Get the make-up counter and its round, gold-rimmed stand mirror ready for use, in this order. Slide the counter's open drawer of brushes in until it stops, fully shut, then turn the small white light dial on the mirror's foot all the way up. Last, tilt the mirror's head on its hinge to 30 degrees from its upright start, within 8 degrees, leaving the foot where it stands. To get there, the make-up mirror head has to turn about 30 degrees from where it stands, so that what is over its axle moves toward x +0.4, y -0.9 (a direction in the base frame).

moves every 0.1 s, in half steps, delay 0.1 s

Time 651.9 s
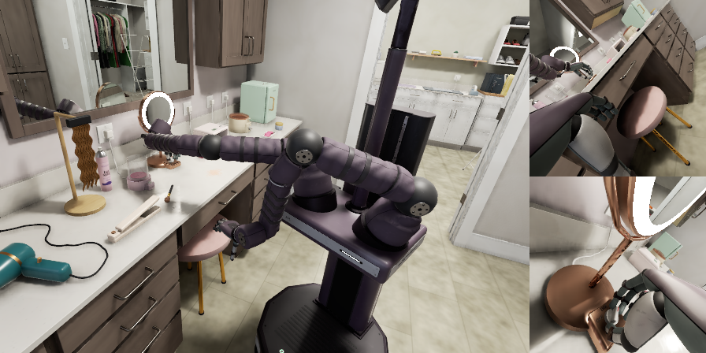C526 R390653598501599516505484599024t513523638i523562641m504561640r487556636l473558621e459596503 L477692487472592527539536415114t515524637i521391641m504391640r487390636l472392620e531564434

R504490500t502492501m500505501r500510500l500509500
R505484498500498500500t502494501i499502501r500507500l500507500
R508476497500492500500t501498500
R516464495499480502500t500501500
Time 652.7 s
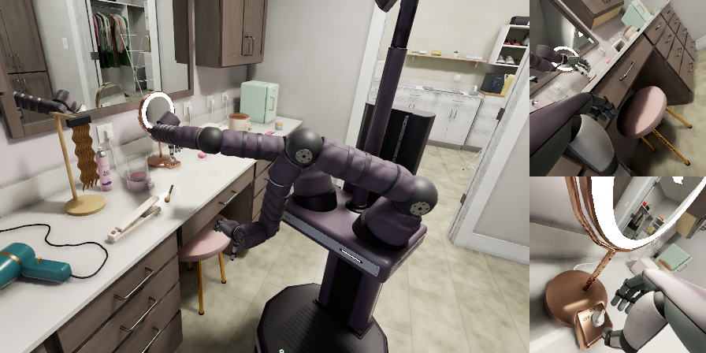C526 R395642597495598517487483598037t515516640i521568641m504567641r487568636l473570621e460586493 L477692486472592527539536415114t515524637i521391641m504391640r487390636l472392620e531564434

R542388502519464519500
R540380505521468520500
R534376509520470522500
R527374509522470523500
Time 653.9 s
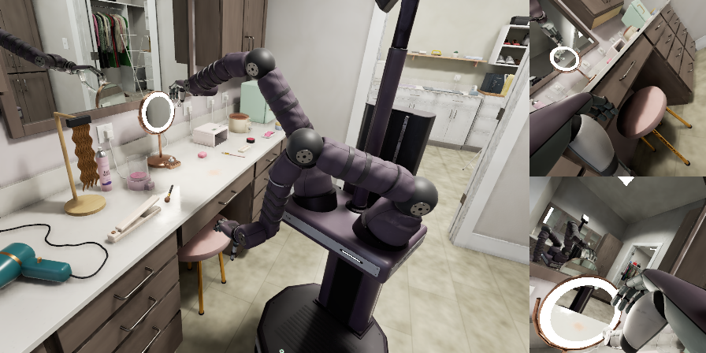C526 R396578602445577533449438560036t515516639i521568641m504567641r487568636l473570621e498521505 L477692487472592527539536415114t515524637i521391641m504391640r487390636l472392620e531564434

R444440502514466496500
R453458503511472492500
R466470505507478490500
R474484502504482488500
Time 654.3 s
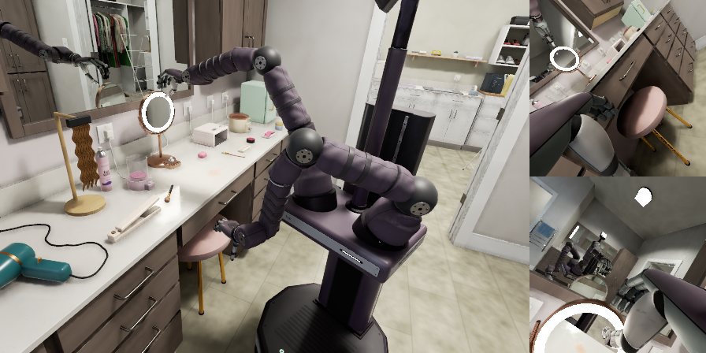C526 R385568603442576529437436543036t515516639i521568641m504567641r487568636l473570621e503520520 L477692487472592527539536415114t515524637i521391641m504391640r487390636l472392620e531564434

R478488504504484488500e502512544
R482492504503484490500e503514542
R486492504503486490500e506512544
R493494501e508510536
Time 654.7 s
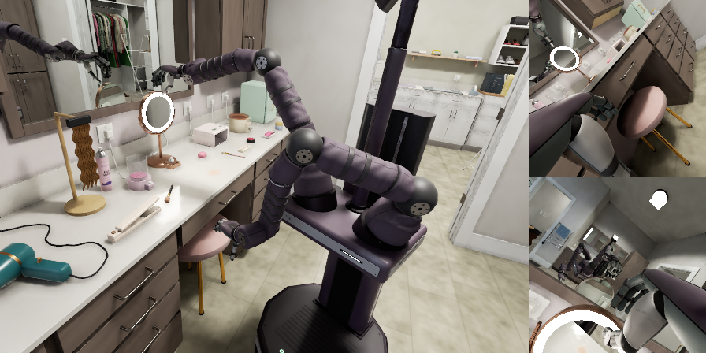C526 R381566604445580525428440535036t515516639i521568641m504567641r487568636l473570621e504522528 L477692487472592527539536415114t515524637i521391641m504391640r487390636l472392620e531564434

R497494501e504506522
R501496498500498500500e500504509
hold
hold
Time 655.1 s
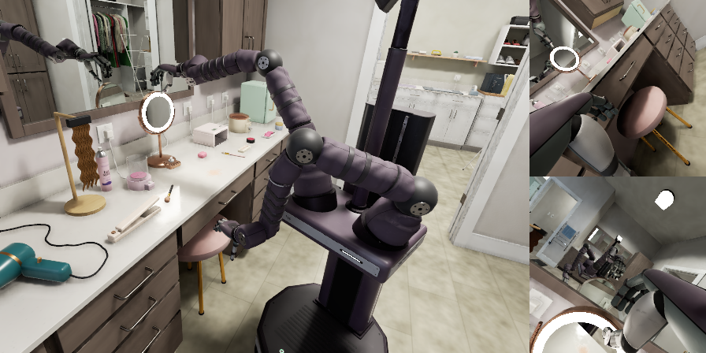C526 R380565604446581524426441532036t515516639i521568641m504567641r487568636l473570621e506522532 L477692486472592527539536415114t515524637i521391641m504391640r487390636l472392620e531564434

R503500499
Rt500501500i500498500m500499500r500498500l500499500
R499502502500502500500t500512500i500488500m500488500r500488500l500488500
R495504504500506500500
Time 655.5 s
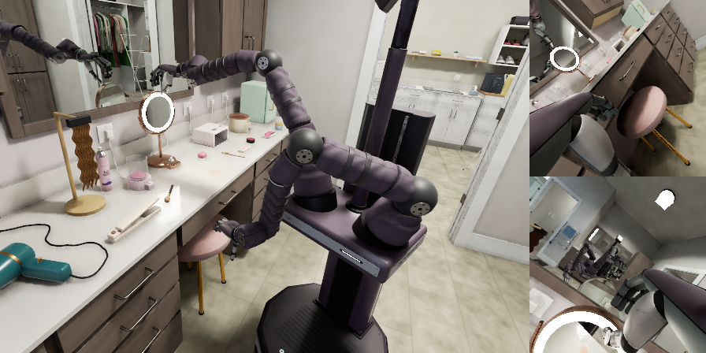C526 R380566604446581524426441532035t515516640i521567641m504567641r487567636l473570621e505523532 L477692487472592527539536415114t515524637i521391641m504391640r487390636l472392620e531564434

R490512506500510500500t500501500i499498499m500499500r500494500l500494500
R487514507499512502500t501508498i499495498m500498499r500497500l500498500
R490520506500514500500t500503500i500498500m500498500
R493518505500514500500t500509498i500493499m500495499
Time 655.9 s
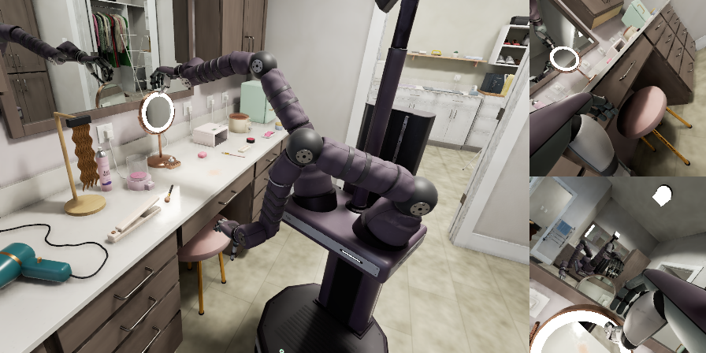C526 R377568605448581526428441537016t515527639i521557640m504559640r487557636l473560621e501524529 L477692487472592527539536415114t515524637i521391641m504391640r487390636l472392620e531564434

R489512503499510497500t501514496i499491497m500494498
R482510509497506494500r500494500l500494500
R472510515493504487500t500504499i500497499m501496499
R467512519490502484500t500494502i500501501m501498500
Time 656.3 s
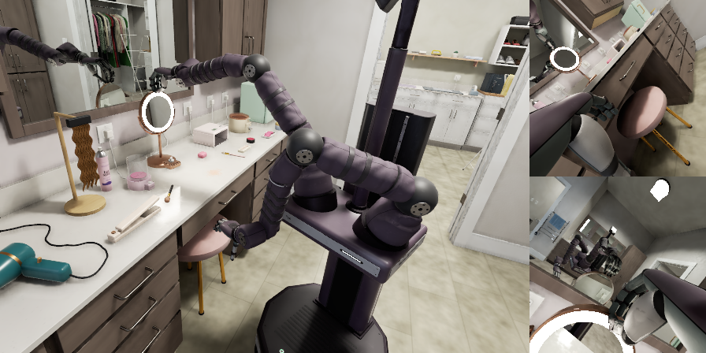C526 R375569607451582529429443541001t516538636i520551639m503556640r487553636l473556621e494527525 L477692486472592527539536415114t515524637i521391641m504391640r487390636l472392620e531564434

R466512521490500481500
R466512523488500480500
R468510522487500482500t499495502i501504501m500498500r500506500l500505500
R475510518488500485500
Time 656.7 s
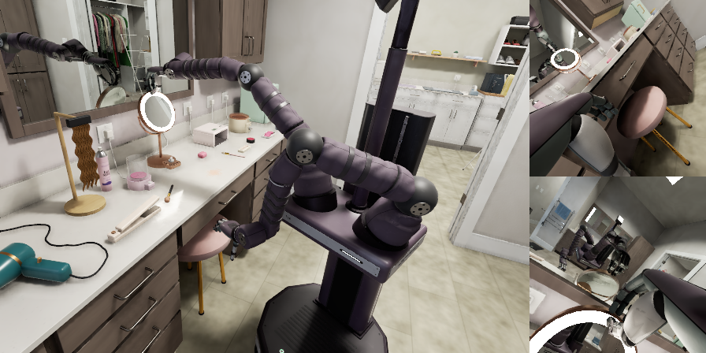C526 R368571610461589524423454545008t516532638i520552640m504557640r487550636l473553621e490536536 L477692486472592526539536415114t515524637i521391641m504391640r487390636l472392620e531564434

R489508517490500488500m500497500
hold
Ri500499500
Rm500496499
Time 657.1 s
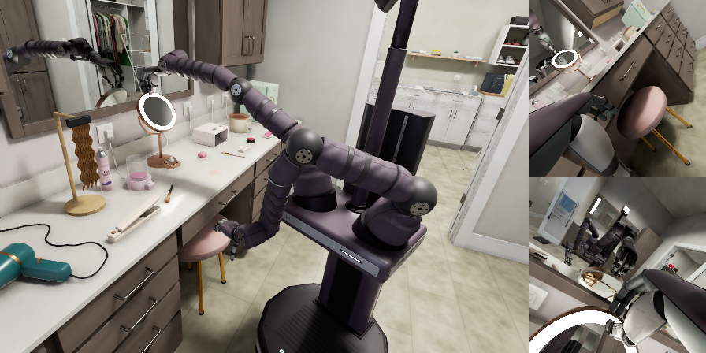C526 R365573612467592519420462547013t515528640i521556641m504558641r487556636l473558621e481551541 L477692487472592527539536415114t515524637i521391641m504391640r487390636l472392620e531564434

R507500504
Rm500495498
hold
Rm500495498
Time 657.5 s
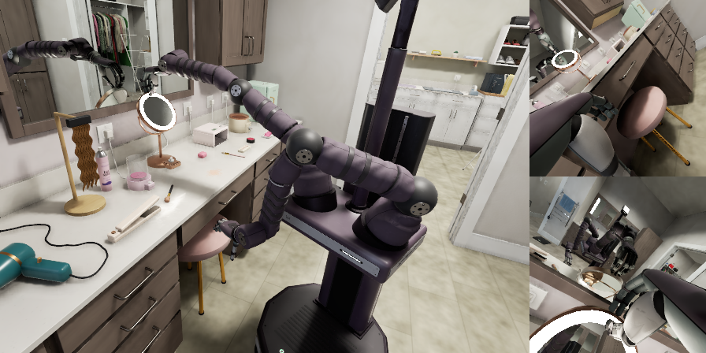C526 R365573612467592519420462547013t515528640i521555641m504557641r487556636l473558621e481551541 L477692487472592527539536415114t515524637i521391641m504391640r487390636l472392620e531564434

R510496498t500490500i500511500m500505498r500510500l500511500
R515488497t500478500i499518500m499522499r500520500l500521500
R526476489t500468500i499525501m499531499r501525500l500532500
R544466476t500466500i500531501m500533501r501530501l500536500
R562466465t501472499i500535500m501530501r500533500l499532497
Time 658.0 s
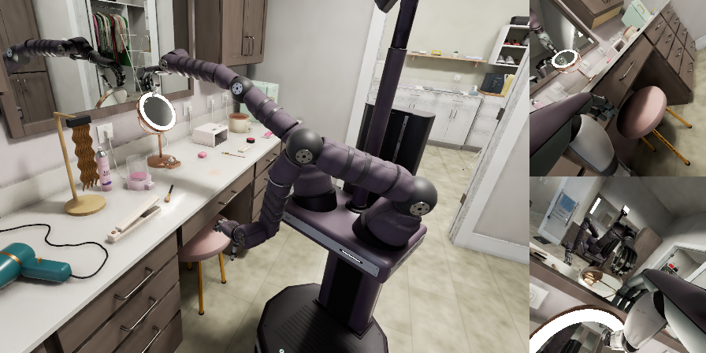C526 R366571612467592519420462547051t515508640i521573641m503576640r487574637l473579622e483548541 L477692487472592527539536415114t515524637i521391641m504391640r487390636l472392620e531564434

R575472460t501480497i500527499m501523500
R579480458t500488497r499516498
R580488456r500506499
R579492453
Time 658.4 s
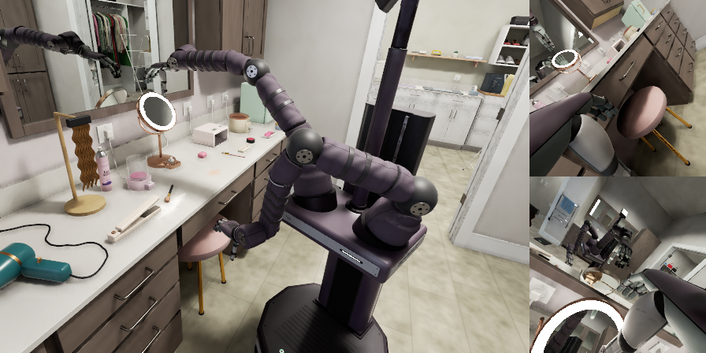C526 R378566605466592519421461547114t516478638i521608641m504608641r487607637l472611618e497529535 L477692486472592527539536415114t515524637i521391641m504391640r487390636l472392620e531564434

R581496454
R580500456
R577504457
R568504461
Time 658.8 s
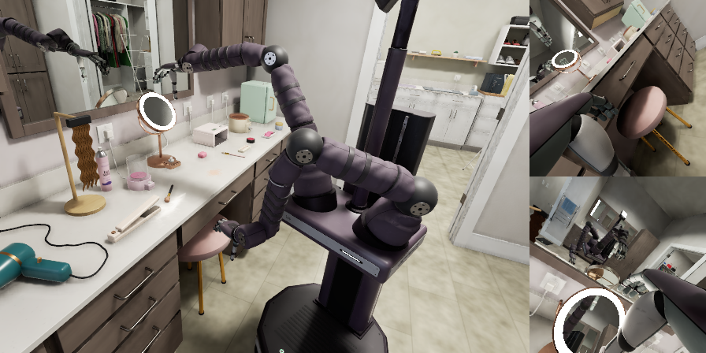C526 R392566597466592519421461547114t515475637i521609641m504609640r488610636l472611618e512518529 L477692487472592527539536415114t515524637i521391641m504391640r487390636l472392620e531564434

R552504469
R534502479
R517502489
hold
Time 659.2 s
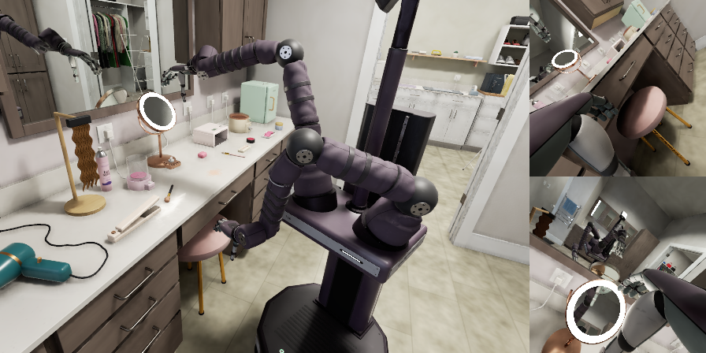C526 R401566591467592519421461547114t515475637i521609641m504609640r488610636l472611618e523513527 L477692487472592527539536415114t515524637i521391641m504391640r487390636l472392620e531564434

hold
hold
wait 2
R505496498
R507494499
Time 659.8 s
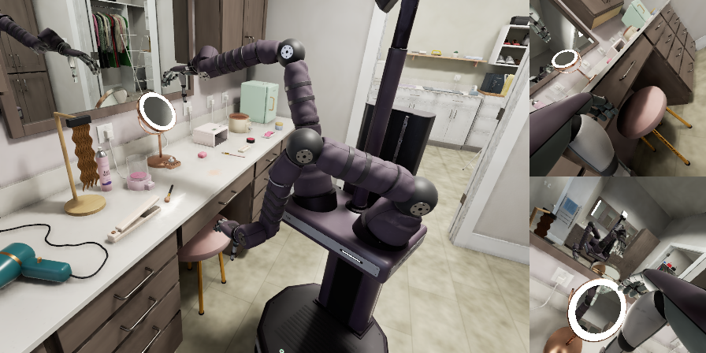C526 R402567591467592519420462547114t515475637i521609641m504609640r488610636l472611618e524513526 L477692487472592527539536415114t515524637i521391641m504391640r487390636l472392620e531564434

hold
hold
R503498499
hold
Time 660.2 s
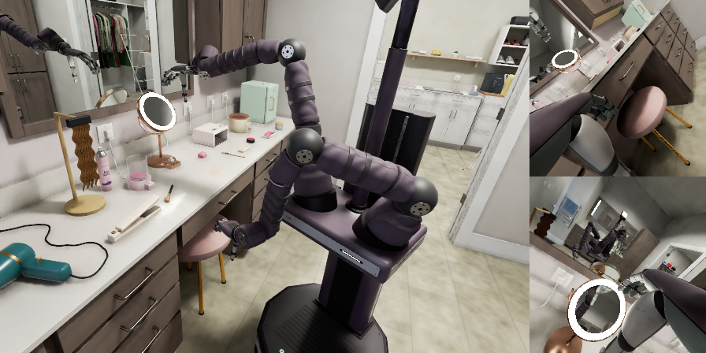C526 R402566591467592519420462547114t515475637i521609641m504609640r488610636l472611618e524512526 L477692487472592527539536415114t515524637i521391641m504391640r487390636l472392620e531564434

hold
hold
hold
hold
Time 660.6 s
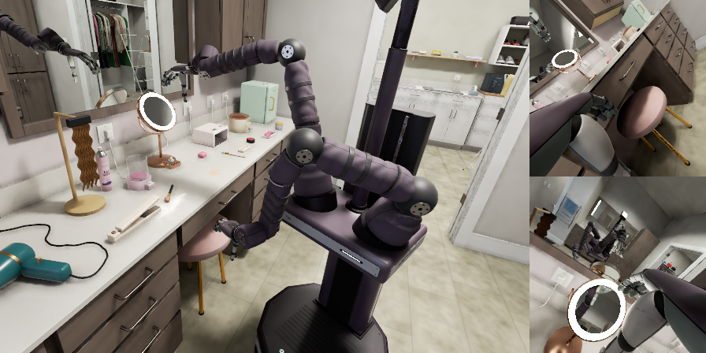C526 R402566591467592519420462547114t515475637i521609641m504609640r488610636l472611618e524512526 L477692487472592527539536415114t515524637i521391641m504391640r487390636l472392620e531564434

hold
hold
hold
hold
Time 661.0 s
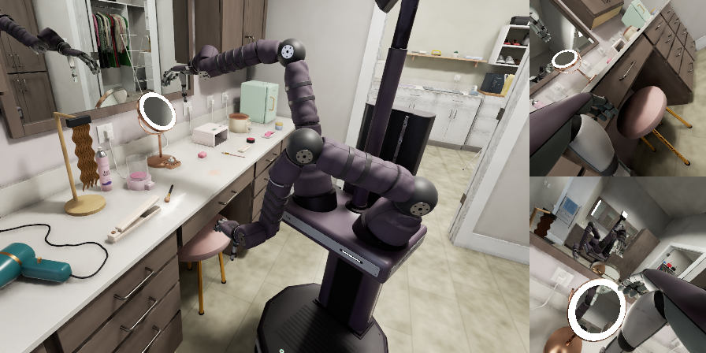C526 R402566591467592519420462547114t515475637i521609641m504609640r488610636l472611618e524512526 L477692487472592527539536415114t515524637i521391641m504391640r487390636l472392620e531564434

hold
hold
hold
hold
